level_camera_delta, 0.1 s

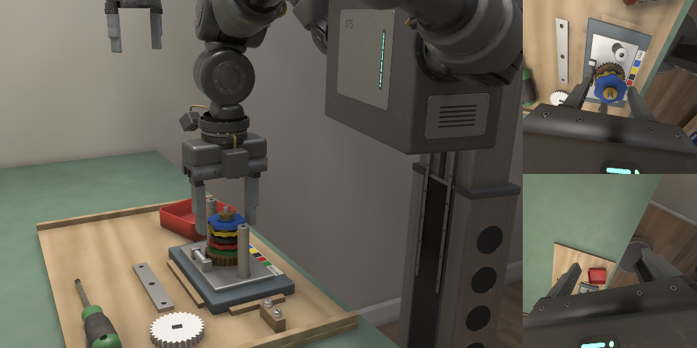R -258 71 1119, 0 100 0, 49 0 87, 110. L -50 291 703, 0 100 0, 89 0 46, 66. Camera 1239, 0 30 95, 100 0 0

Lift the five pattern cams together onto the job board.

R501500500 L500526501500500500500
